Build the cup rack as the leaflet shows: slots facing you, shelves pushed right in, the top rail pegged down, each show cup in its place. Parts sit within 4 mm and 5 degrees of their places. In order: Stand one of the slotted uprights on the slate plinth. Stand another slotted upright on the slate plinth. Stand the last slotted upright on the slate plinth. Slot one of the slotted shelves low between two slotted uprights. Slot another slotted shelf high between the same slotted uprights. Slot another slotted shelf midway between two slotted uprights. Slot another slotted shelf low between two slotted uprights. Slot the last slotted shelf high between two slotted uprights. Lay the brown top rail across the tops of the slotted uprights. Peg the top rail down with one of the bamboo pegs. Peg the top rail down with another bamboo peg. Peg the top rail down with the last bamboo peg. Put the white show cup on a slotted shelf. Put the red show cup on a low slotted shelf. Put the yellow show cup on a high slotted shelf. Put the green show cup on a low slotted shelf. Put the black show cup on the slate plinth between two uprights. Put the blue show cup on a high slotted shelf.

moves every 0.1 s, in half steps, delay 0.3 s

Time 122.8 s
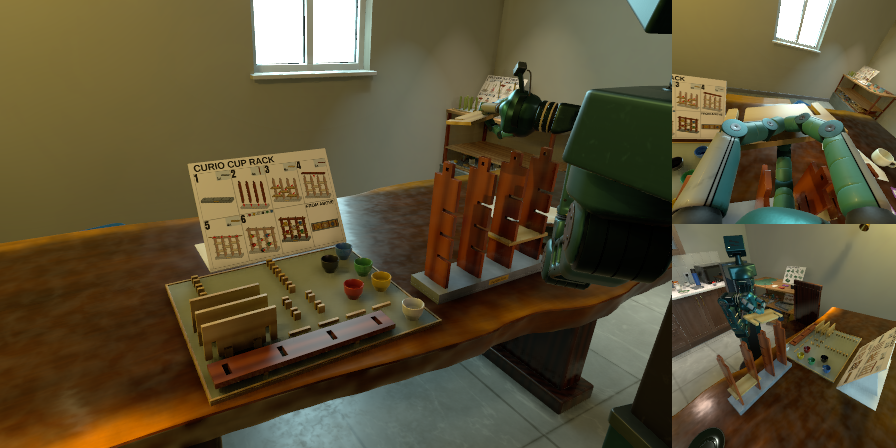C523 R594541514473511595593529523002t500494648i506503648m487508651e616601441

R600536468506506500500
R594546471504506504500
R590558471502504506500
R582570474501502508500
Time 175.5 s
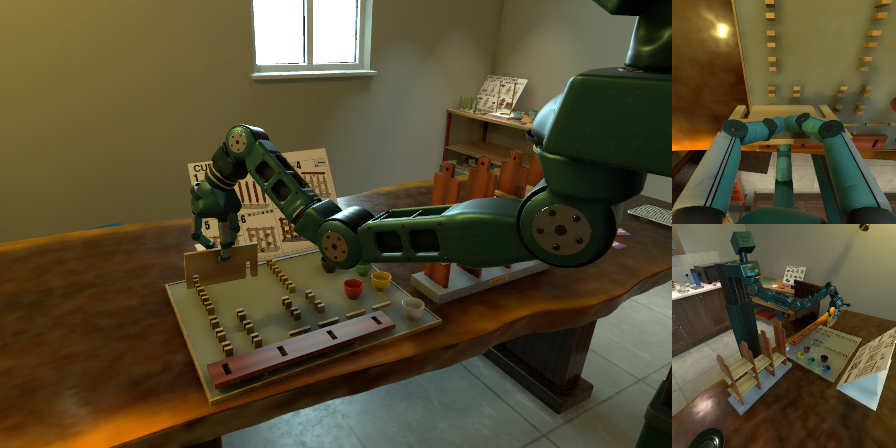C523 R441602461500600500600500497002t500494648i506503648m487508651e506577427

R500458500e500458500
R500458500e500458500
R502458500e500458500
R502458500e500458500
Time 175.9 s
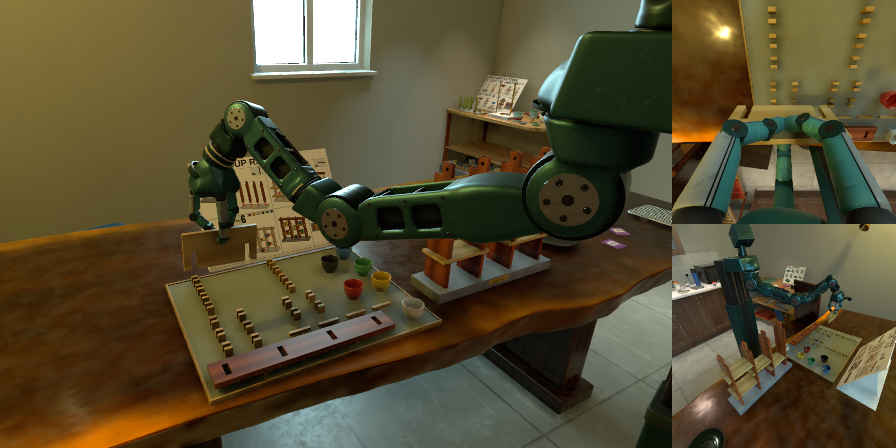C523 R441592461500600500600500497002t500494648i506503648m487508651e506567427

R500458500e500458500
R500462500e500460500
R500472500e502466500
R500486500
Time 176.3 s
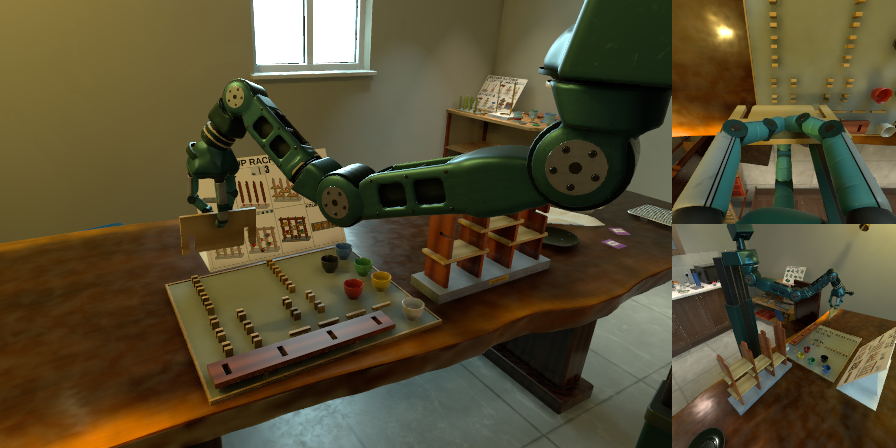C523 R441583461500600500600500497002t500494648i506503648m487508651e506558427

hold
hold
hold
hold
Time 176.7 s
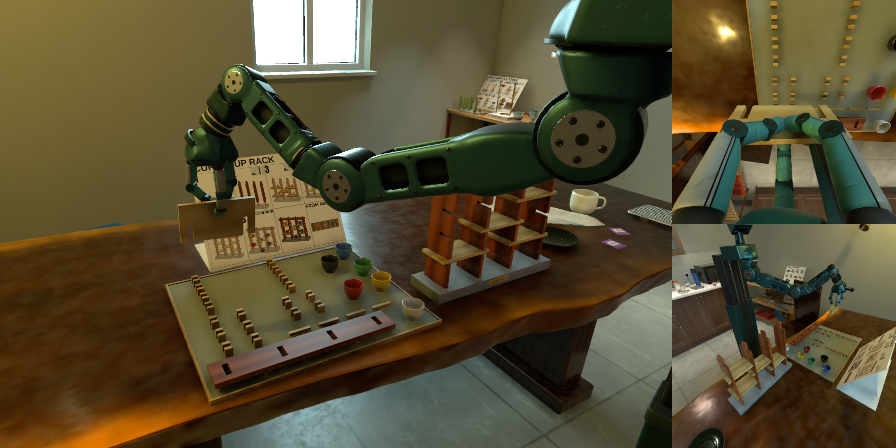C523 R441580461500600500600500497002t500494648i506503648m487508651e506554427

hold
B498500506
B495500518
R500498496 B490500535
B485499549
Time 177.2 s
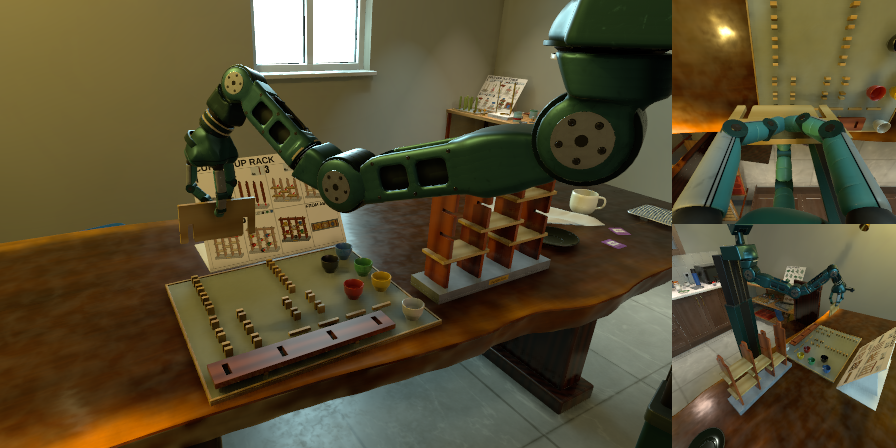C523 R441579461500600500600500497002t500494648i506503648m487508651e506554426

R499496492 B482499561
B480499568
R500498498500498500500 B479499572
B479499572
